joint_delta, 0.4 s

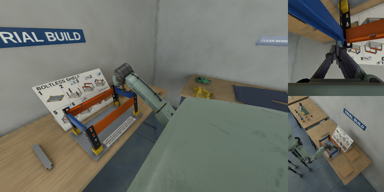R joints 95 86 -60 96 65 -74 26, 699 -497 203, 68 -40 -62, 50 86 0, 0. Torso joints 613. Base. Head -57 33. Camera 203 -73 513, 46 -70 -55, -84 -55 0

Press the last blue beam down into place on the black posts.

R489518510479518476490505 E500500
